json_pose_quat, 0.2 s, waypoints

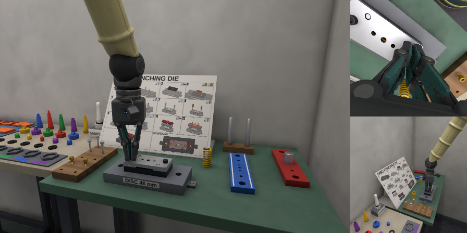R 561 -263 875, 0 0 -100, -12 99 0, 4. Base. Camera 21 -428 1114, 97 8 -24, 8 -100 0
{"arm": {"position": [0.561, -0.263, 0.875], "rotation": [0.000, 0.060, -0.998, -0.002], "gripper": 0.004}, "base": [0.000, 0.000, 0.000]}

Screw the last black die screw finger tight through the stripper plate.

{"arm": {"position": [0.559, -0.259, 0.872], "rotation": [0.005, -0.018, -1.000, -0.006], "gripper": 0.019}, "base": [0.000, 0.000, 0.001]}
